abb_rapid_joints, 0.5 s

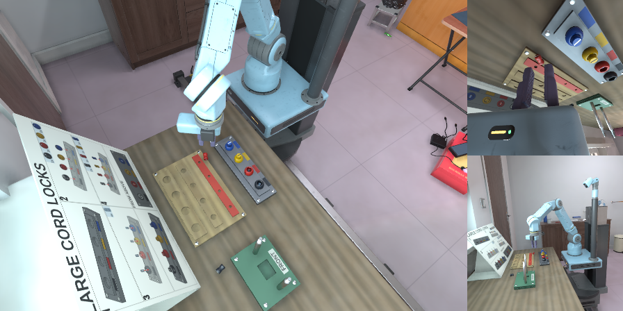R joints -16 25 27 95 -32 72 -26, 472 286 71, 1 1 -100, -78 62 0, 18. Torso joints 277. Base. Camera 682 671 695, -32 -43 -85, -83 55 4
MoveAbsJ [-15.6,25.4,26.6,95.3,-32.4,72.4,-26.0], vmax, fine, tool0;
g_MoveTo 18.5;
Set_torso [277.1];
Set_base [0.0,0.0,0.0];

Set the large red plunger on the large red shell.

MoveAbsJ [-7.2,24.8,33.1,100.6,-26.2,58.9,-43.2], vmax, fine, tool0;
